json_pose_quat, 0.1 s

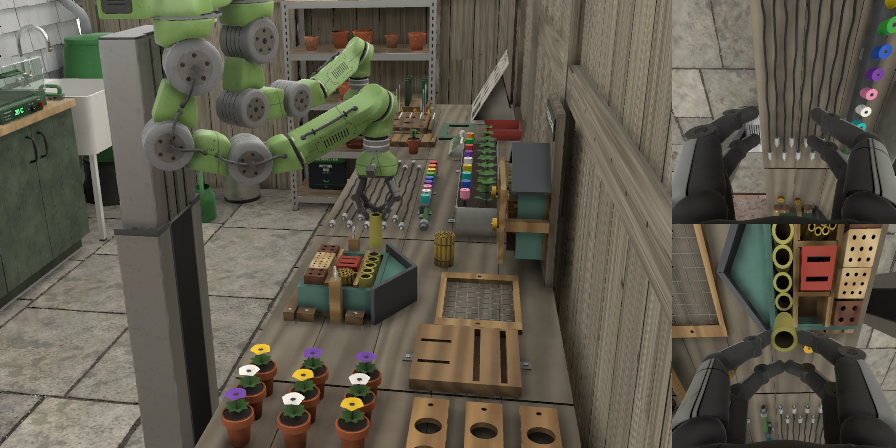R 430 -14 177, 0 1 -100, -100 0 0, 24, tips 19 -19 146, 18 21 146, -18 7 142, -18 -6 142. L 297 568 207, 0 0 -100, 100 -2 0, 56, tips 18 36 146, 18 -36 146, -18 -36 146, -18 36 146. Base. Camera 660 -1654 771, -18 92 -35, 98 19 -3
{"right": {"position": [0.430, -0.014, 0.177], "rotation": [0.003, -0.708, 0.707, 0.005], "gripper": 0.024, "thumb": [0.019, -0.019, 0.146], "index": [0.018, 0.021, 0.146], "middle": [-0.018, 0.007, 0.142], "ring": [-0.018, -0.006, 0.142]}, "left": {"position": [0.297, 0.568, 0.207], "rotation": [0.001, 0.713, 0.701, -0.002], "gripper": 0.056, "thumb": [0.018, 0.036, 0.146], "index": [0.018, -0.036, 0.146], "middle": [-0.018, -0.036, 0.146], "ring": [-0.018, 0.036, 0.146]}, "base": [0.000, 0.000, 0.000]}

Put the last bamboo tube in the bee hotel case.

{"right": {"position": [0.430, -0.014, 0.167], "rotation": [0.003, -0.707, 0.707, 0.005], "gripper": 0.009, "thumb": [0.019, -0.008, 0.142], "index": [0.018, 0.003, 0.140], "middle": [-0.018, 0.005, 0.141], "ring": [-0.018, -0.004, 0.140]}, "left": {"rotation": [0.001, 0.713, 0.701, -0.001], "gripper": 0.057}}
